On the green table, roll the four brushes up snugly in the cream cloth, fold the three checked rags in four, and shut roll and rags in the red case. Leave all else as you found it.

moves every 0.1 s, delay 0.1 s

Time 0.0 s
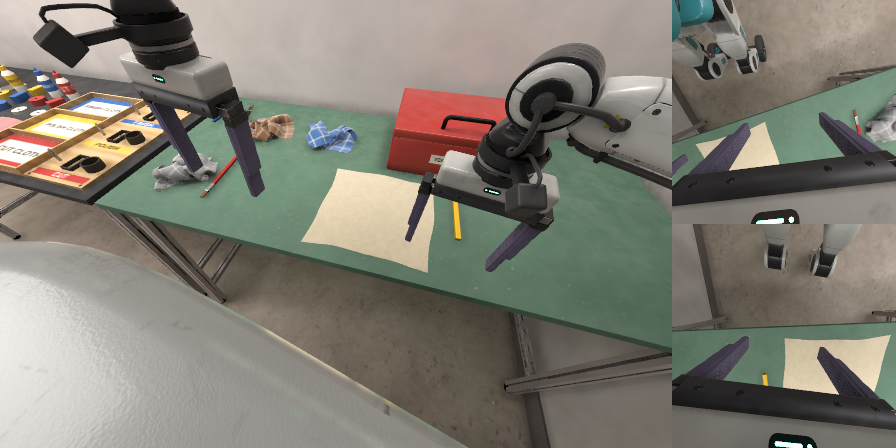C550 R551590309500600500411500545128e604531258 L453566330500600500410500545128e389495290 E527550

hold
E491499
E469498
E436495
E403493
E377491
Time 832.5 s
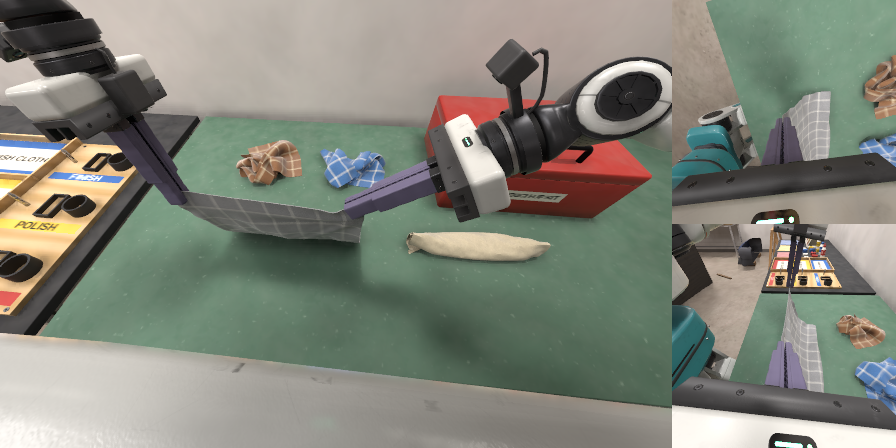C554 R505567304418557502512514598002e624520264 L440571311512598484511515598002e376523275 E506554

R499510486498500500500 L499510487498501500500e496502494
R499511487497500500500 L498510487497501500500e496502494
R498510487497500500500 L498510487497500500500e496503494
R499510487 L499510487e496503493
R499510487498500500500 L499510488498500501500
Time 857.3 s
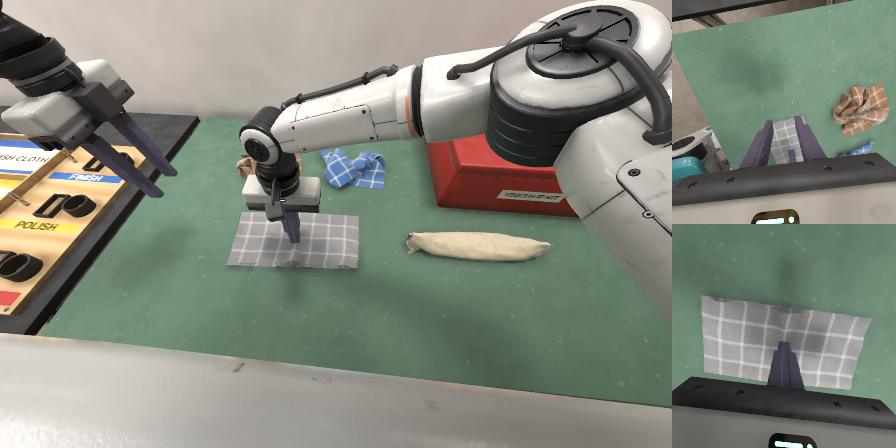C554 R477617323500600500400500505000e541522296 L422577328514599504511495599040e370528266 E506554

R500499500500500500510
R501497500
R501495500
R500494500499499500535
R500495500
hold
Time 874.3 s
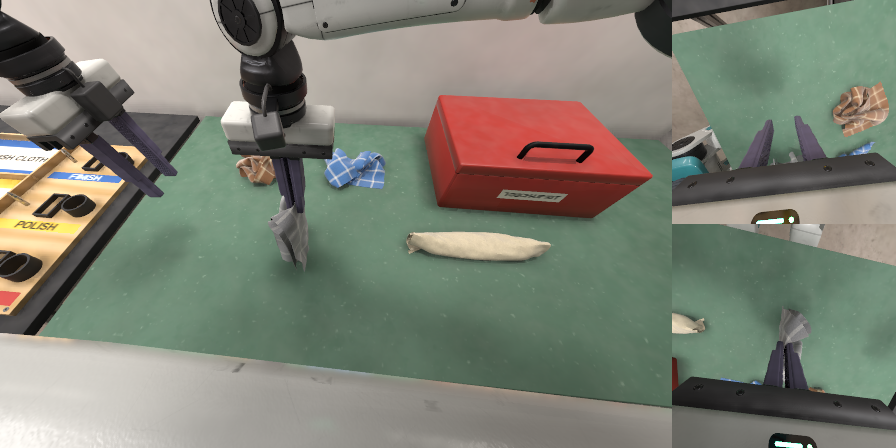C554 R484582317498600500400498506005e553502292 L422577328515599503511495599040e370528266 E506554

R519492487500502504500
R519493487500502503500
R519492488500502503500
R519492488499502503500
R519492487499501503500
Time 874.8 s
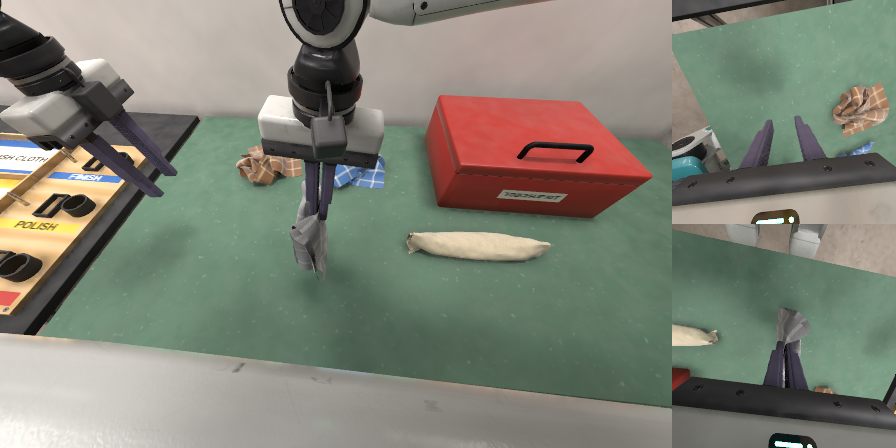C554 R494577310490600502401490509005e570497289 L422577328515599503511495599040e370528266 E506554

R520493487500501504500e529493489
R522495488500501504500
R524499489500501503500
R524500489500500503500
R524500489500500504500
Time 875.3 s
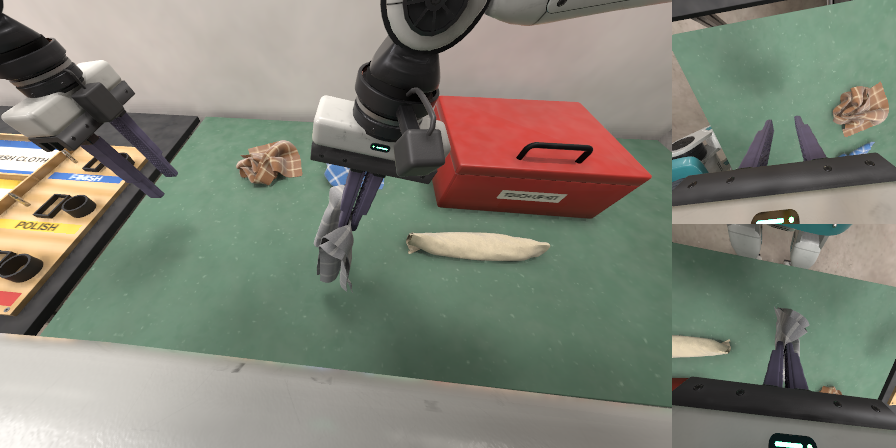C554 R506575304483599502402483511005e587496283 L422578328514599503511495599040e370528266 E506554

R525500489500500504500
R526500490500500503500
R525500490500500503500
R524500489500500503500e530507478
R525500489500500503500e529508476
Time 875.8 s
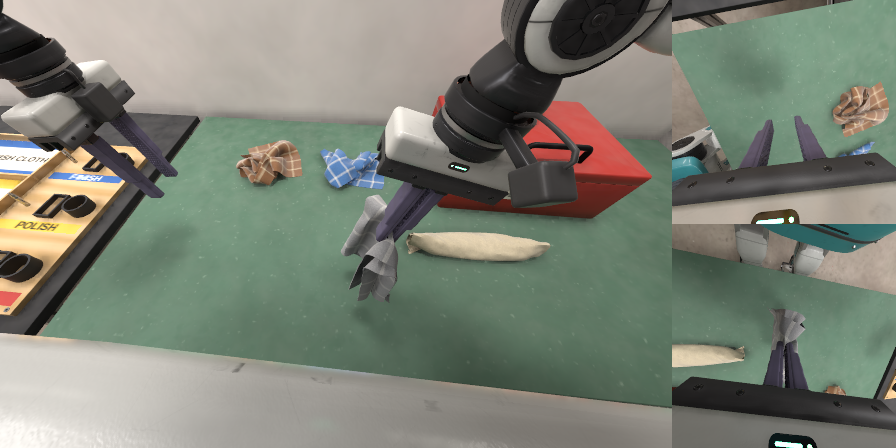C554 R520575298476597503404476511005e606500274 L422578328515599503511495599040e370528266 E506554

R525500489500500504500e529511475
R525500489500500504500
R525500489500500503500
R525500489500500503500
R523500490500500503500
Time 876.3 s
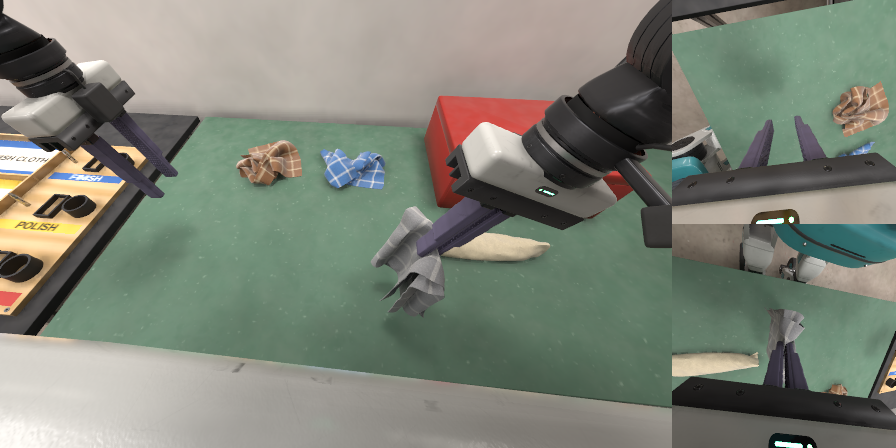C554 R534575292469595504406468511005e622507260 L422578328515599503511495599040e370528266 E506554

R514500493
hold
hold
hold
hold
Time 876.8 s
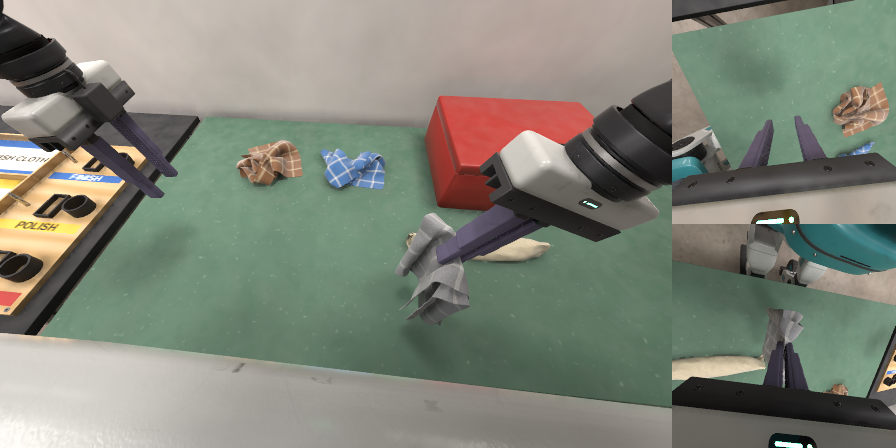C554 R539575289467594504406466511005e628512252 L422578328514599503511495599040e370528266 E506554

hold
hold
hold
hold
hold
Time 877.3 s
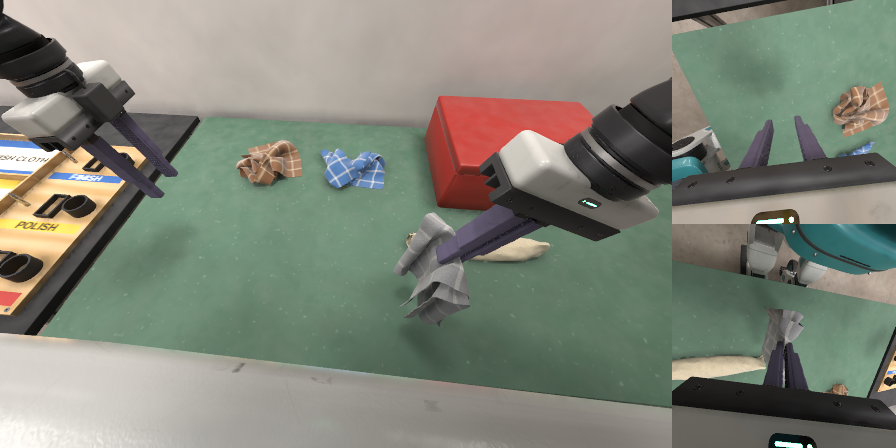C554 R539575289467594504406467511005e628512252 L422578328514599503511495599040e370528266 E506554

hold
hold
hold
hold
hold
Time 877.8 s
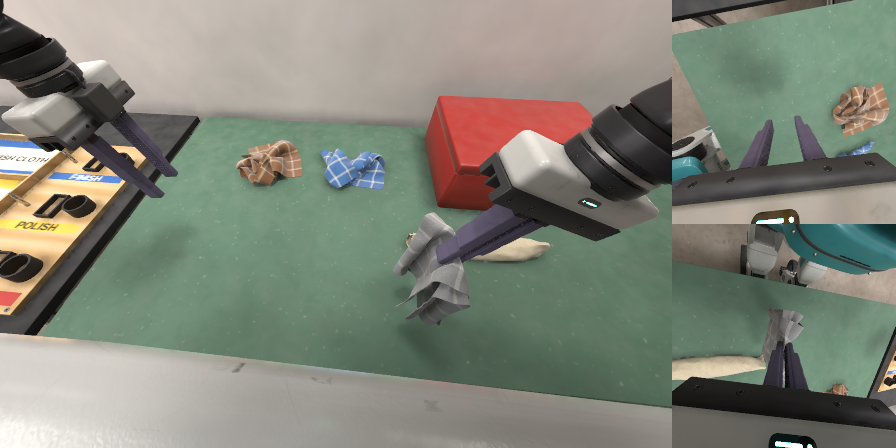C554 R539575289467594504406467511005e628512252 L422578328514599503511495599040e370528266 E506554

hold
hold
hold
hold
hold
